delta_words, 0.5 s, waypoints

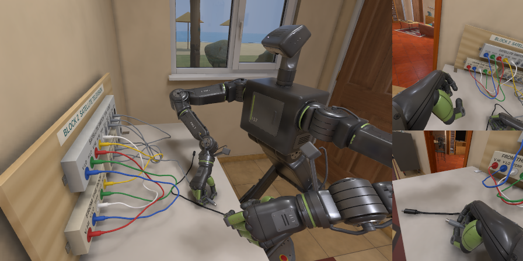R 68 577 542, 35 87 -35, -70 0 -71, 4, tips 18 33 106, 18 60 107, 6 44 74, -10 40 66, -21 39 59. L 100 362 319, -42 64 64, 84 0 55, 10, tips 17 -29 106, 17 -65 108, 6 -44 74, -10 -40 66, -22 -39 60. Base. Camera 574, 1 45 89, 100 -3 0

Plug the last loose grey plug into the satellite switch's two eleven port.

R right 1 down 2 away 1 tipaway 0 close 4t502515492i503483491m500500497r500500497l500500497 L right 0 tipaway 0 open 1t499500500i500500500m500500500r500500500l500500500 B500500500
